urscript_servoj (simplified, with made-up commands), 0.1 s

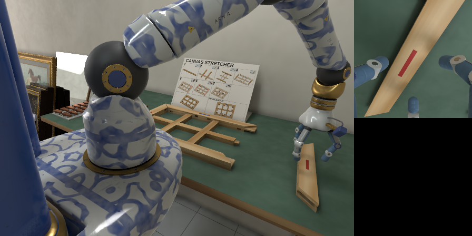R joints 44 52 8 79 -8 50 -127, 486 -351 70, -1 0 -100, -5 100 1, 81, tips 0 -47 147, 43 25 147, -43 25 147. Torso joints 589. Base. Camera -214 -298 404, 79 48 -38, 53 -85 3
servoj([0.7716, 0.9139, 0.1362, 1.3828, -0.1468, 0.8672, -2.2093])
rq_move(109)
set_thumb([0.000, -0.047, 0.147])
set_index([0.043, 0.025, 0.147])
set_middle([-0.043, 0.025, 0.147])
set_torso([0.589])
set_base([0.000, 0.000, 0.0000])

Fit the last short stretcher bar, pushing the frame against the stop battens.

servoj([0.7658, 0.9459, 0.1338, 1.3693, -0.1503, 0.8483, -2.2026])
rq_move(110)
set_index([0.042, 0.025, 0.147])
set_middle([-0.042, 0.025, 0.147])
set_base([0.000, 0.000, 0.0001])
